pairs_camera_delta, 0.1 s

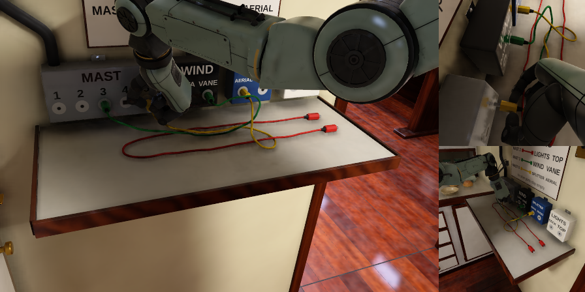R -150 -74 800, -59 46 66, 81 37 46, 8, tips 19 36 127, 27 73 131, 8 54 76, -14 52 67. Camera 415, 6 -85 -52

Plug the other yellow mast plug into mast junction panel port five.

position x=+1 y=+1 z=-1 rotation rx=+3.0 ry=+0.0 rz=+1.3 grip=-2 thumb thumb_x=+1 thumb_y=+2 thumb_z=+0 index index_x=+0 index_y=+2 index_z=-1 middle middle_x=+0 middle_y=-1 middle_z=+3 ring ring_x=+0 ring_y=-1 ring_z=+3
